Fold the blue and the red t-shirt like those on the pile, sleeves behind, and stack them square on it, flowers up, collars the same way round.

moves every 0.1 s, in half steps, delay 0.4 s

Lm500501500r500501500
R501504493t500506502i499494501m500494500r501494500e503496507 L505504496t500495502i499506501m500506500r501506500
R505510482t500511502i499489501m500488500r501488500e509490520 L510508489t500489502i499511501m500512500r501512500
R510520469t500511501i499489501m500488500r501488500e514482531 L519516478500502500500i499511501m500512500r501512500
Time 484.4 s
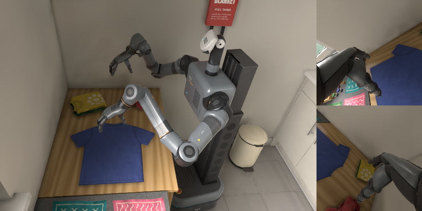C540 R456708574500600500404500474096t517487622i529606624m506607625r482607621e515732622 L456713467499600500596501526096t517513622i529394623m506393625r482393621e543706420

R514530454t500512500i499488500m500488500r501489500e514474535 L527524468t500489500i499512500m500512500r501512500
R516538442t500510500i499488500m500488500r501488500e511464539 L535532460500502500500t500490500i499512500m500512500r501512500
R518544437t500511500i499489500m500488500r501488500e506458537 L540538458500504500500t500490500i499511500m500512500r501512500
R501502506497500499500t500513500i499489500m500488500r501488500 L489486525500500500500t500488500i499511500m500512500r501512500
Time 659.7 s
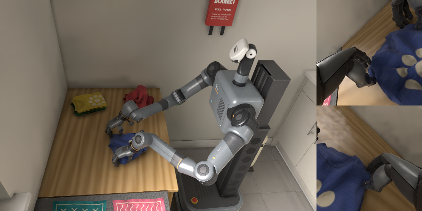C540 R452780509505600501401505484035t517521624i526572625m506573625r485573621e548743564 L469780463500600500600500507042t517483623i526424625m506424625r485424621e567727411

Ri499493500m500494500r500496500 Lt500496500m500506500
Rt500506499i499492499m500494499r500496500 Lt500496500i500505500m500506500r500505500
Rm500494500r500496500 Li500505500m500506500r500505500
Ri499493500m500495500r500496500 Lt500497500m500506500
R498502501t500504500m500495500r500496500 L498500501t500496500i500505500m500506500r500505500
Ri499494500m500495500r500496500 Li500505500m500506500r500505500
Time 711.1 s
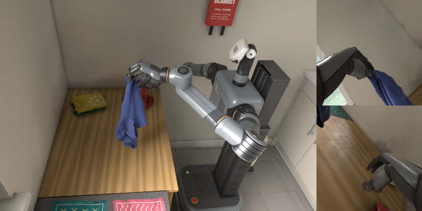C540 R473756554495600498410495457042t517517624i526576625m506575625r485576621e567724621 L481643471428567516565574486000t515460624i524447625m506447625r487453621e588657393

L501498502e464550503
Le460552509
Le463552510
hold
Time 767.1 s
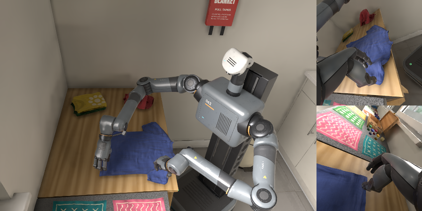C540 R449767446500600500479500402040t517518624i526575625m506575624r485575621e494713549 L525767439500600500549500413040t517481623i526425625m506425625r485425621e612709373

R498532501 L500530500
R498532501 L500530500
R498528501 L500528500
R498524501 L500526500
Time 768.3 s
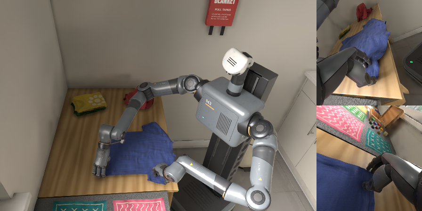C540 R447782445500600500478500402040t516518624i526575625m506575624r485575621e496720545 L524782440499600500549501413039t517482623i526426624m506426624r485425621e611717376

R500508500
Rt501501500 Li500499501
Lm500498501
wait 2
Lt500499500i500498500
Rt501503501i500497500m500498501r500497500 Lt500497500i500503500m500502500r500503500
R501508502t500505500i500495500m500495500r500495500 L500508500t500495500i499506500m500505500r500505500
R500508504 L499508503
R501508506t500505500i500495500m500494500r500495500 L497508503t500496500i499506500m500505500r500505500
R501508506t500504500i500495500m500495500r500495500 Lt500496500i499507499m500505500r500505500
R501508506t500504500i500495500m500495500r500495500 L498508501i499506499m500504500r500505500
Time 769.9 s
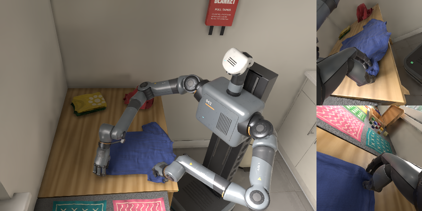C540 R447782446500600500478500402029t517522623i525568625m506568625r486568621e496720546 L523781441499600501549501413028t516476624i525432625m506432624r486432621e610717376

R501510506t500504500i499494500m500495500r500495500 L496510502t500495500i500505500m500504500r500505500
R501510506t501504500i499494500m500495500r500495500 L497510503t500495500i500505500m500504500r500505500
R501510506t501504500i499494500m500495500r500495500 L498510501t500495500i500505500m500505500r500505500
R501510506t501504500i499493499m500495500r500495500 L498510501t500495500i500505500r500505500
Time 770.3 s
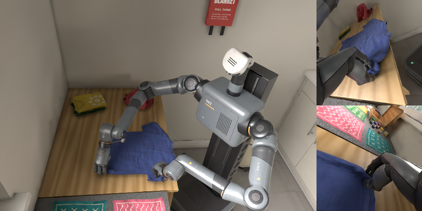C540 R447782447500600500478500402019t516526623i525562625m506562625r486562621e496720547 L523782442499600501549501413018t517473624i525439625m506437624r486438621e609717377

R501510506t500504500i499493499m500495500r500495500 L496510502t500494500i500505500m500504500r500505500
Rt500504500i499494499m500495500r500495500 Lt500494500i500505500m500504501r500506500
Rt500504500m500495500r500495500 Lt500494499i500505499m500504500r501506500
Rt500505500i500496499m500495500 Lt500493499m500505500
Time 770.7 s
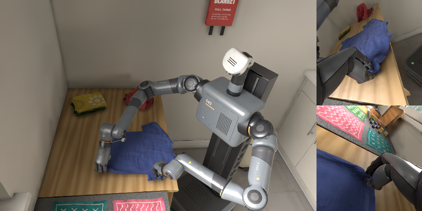C540 R448782448500600500478500402009t516531623i524556625m506556625r487556621e496720548 L522781443499600501549501413008t517468624i524444625m506442624r487444621e609718377

Rt501501500i500498499m500499499 Lt500497499m500505500
Rt502514496i499490497m500496498r500499500 Lt501496499i500502500m500500499
R499512503t504527490i499483493m500492496 Lt502482494i499510497m500503498
Rt505535483i498479489m500489494 Lt504470488i499516493m500506496
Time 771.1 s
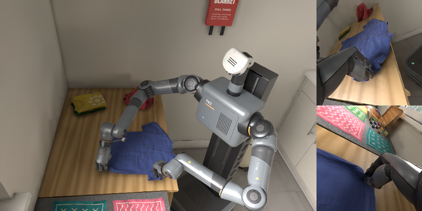C540 R448782449500600500478500402001t516534624i524551625m506551625r487550621e497719549 L522781443499600500549501413000t516464624i524449625m506447625r487450621e608718377

Rt505534484 Lt505463482i498521490m500509495
Rm500489494
hold
hold
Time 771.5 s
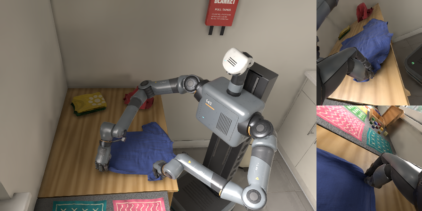C540 R448782449500600500478500402000t516535624i524550625m506550625r487548621e497719549 L522782443499600500549500413000t516464624i524449625m506449624r487453621e608718377

R498508501 L499506498499500498500
R499506503499500498500 L500498500497500497500
R499500503497500499500 L501488502495500498500
R499494503493500499500 L500476504493500499500
R498488505491500500500 L497466508493500499500
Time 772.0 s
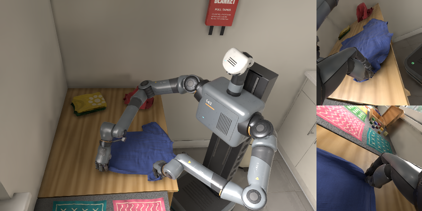C540 R448782449500600500478500402000t515536623i524550625m506550625r487548621e497719549 L522782443499600500549500413000t515462624i524450625m506449624r487453621e608718377

R498484505491500500500 L499460512491500500500
R498484505490500498500 L499462516491500500500
R499486507490500498500 L498464519491500500500
R499486507491500500500 L497466521490500498500
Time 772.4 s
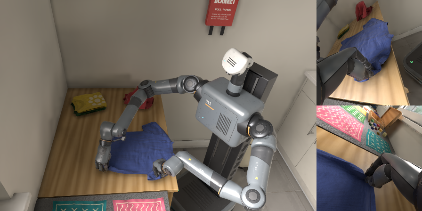C540 R448781449501600496478496402000t515536623i524550625m506550625r487548621e497719550 L522778444501600496549496413000t515462624i524450625m506449624r487453621e607716377

R500486509491500500500 L497466528490500498500e468478506
R500488509488500499500 L497470532490500498500
R498490510488500499500 L498476534488500499500
R497492512490500498500 L497480537489500500500
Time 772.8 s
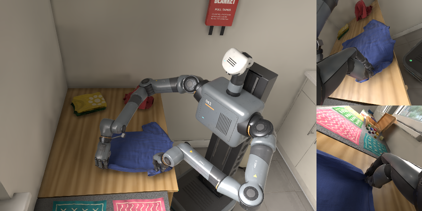C540 R447778450502599489478490403000t515536623i524550625m506550625r487548621e498718553 L521770447501599489549490414000t515462624i524450625m506448624r487453621e603713377

R497490512490500498500 L496482539491500500500
R499494512490500498500 L495484542490500498500
R499494512491500500500e505492515 L495488542490500498500
R500498513491500500500 L495494542491500500500
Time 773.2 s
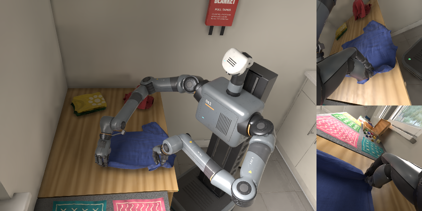C540 R447775452503598481478482404000t515536623i524550625m506550625r487548621e499718557 L521764454503598481549483415000t515461624i524450625m506448624r487453621e596709379

R500498513490500498500 L497498541491500500500
R499500512490500498500 L498502543489502500500
R499502512488500499500 L496506544489500500500
R499502512488500499500 L495510542490500498500
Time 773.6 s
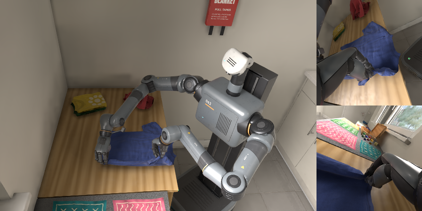C540 R447774455503597475478476405000t515536623i524550625m506550625r487548621e501717560 L520761463504597474549476416000t515461624i524450625m506448624r487453621e586707384

R497502512491500500500 L496512539490500498500
R499504512491500500500 L496516539491500500500
R499506512488500499500 L497522537489500500500
R499508512488500499500 L498526534488500499500
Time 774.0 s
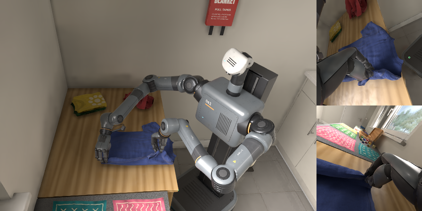C540 R447774457505594467478468408000t515536623i524550625m506550625r487548621e503718563 L519761472504594467549469418000t515461624i524450625m506448624r487453621e578707391

R498510510490500498500 L497530532490500498500
R500510509490500498500 L498534525491502500500
R501512506488500499500 L498536521489500500500
R500512504488500499500 L499536516489500500500
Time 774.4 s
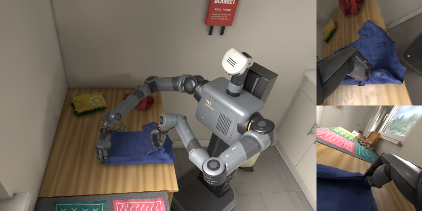C540 R446775459505591459477461411000t515536623i524550625m506550625r487548621e505721565 L518765480505591459548462421000t515461624i524450625m506448624r487453621e570707400

R500510504490500498500 L499534512491500500500
R499508503493500499500 L499526507493500499500
R500506500496500500500 L502520504496500500500
L501512502
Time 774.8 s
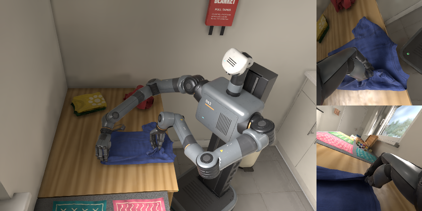C540 R446777461507587452477454414000t515536623i524550625m506550625r487548621e508726565 L517773485507588452548455425000t515461624i524450625m506448624r487453621e566709409

L500506500498500501500
hold
hold
hold
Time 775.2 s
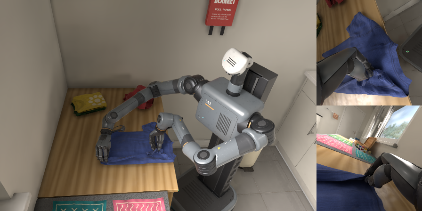C540 R446779461507585448477451416000t515536623i524550625m506550625r487548621e510730564 L517778487507585448548451427000t515461624i524450625m506448624r487453621e564710414

R502500499503500501500t506532485i498480490m500490494 L502498499504500500500t506467484i498520491r500499500
R502500499507500501500t504520492i499491496m500499497r499508501 L501498497509500500500t504480491i499507497m500501498r499492501
R501498497512500501500t502497499i501513501m500511500r498520502 L498498496513500500500t502504498i501489500m500488500r499484501
R500496496519500502500t502484500i502522500m500522500r498523501 L498496496518500501500t502519500i502477500m500482501r498473502
R500494496521500503500t502479501i502522500m500520500r498519499 L500496496521500503500t502523501i502477500m500478501r498480500
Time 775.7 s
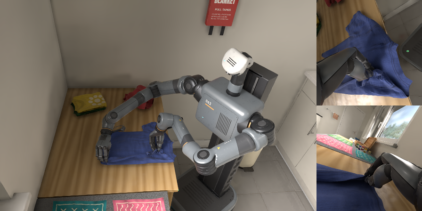C540 R446779461507585448477451416000t515536623i524550625m506550625r487548621e510730564 L517779487507585447548451427000t515461624i524450625m506448624r487453621e564710414

R500496496523500503500i502517499m500514500e473454499 L499496494524500504500t501519501i502483499r499489499
R502496495526500504500t500493501i501507500m500507500r500505499 L499496494526500504500t500508500m500493500r500496498
R500496496526500504500m500503500 L500496496525500502500t500501500
R501496497525500502500 L500496496525500502500
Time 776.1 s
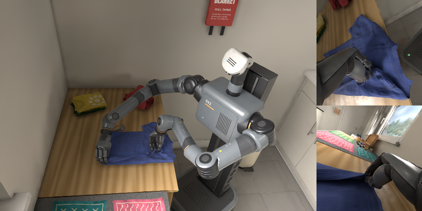C540 R446778461506589456477458412009t517534622i525559625m506560625r486564623e508726565 L517778486506589456548458423007t516464622i524442625m506439624r486438623e566712410

R501496497526500504500 L498496495526500504500e530512469
R502496495526500504500 L499496494526500504500
R502496495526500504500 L499496494526500504500
R502498495526500504500 L499496494525498502500
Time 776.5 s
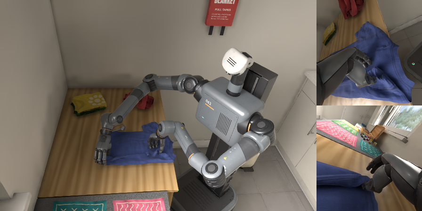C540 R446778461504596473478475406041t517518624i526575625m506575625r485574621e502717564 L517778486504596473549475417041t517482623i526425624m506425625r485426621e573716402

R500498496523498503500 L500498496525500502500
R501498497523498503500 L498498496523500503500
R501498497519500502500 L498498496519500502500
R503498497514500502500 L498498496514500502500
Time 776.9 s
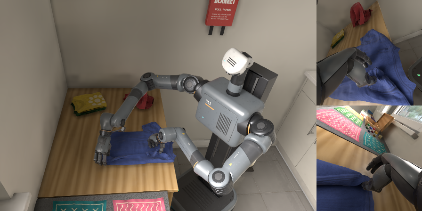C540 R446777461501600492478493403040t517518624i526575625m506575625r485575621e499713560 L516777485501600492549493413040t517482624i526425624m506425625r485425621e580719395

R501498497510500502500 L498498496510500502500
R500500500504500500500
R500500500502500499500 L500500500502500499500
hold
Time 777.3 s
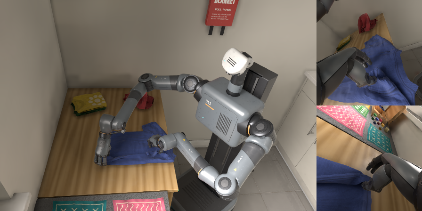C540 R446777460499600509479509403040t517518624i526575625m506575625r485575621e496712555 L516776485499600509549508413040t517481624i526425624m506425625r485425621e586722392

hold
R502500505502498499500 L498502505503502501500
R503502512504494498500 L494502511505504502500
R505504520504490500500 L489504518507506501500
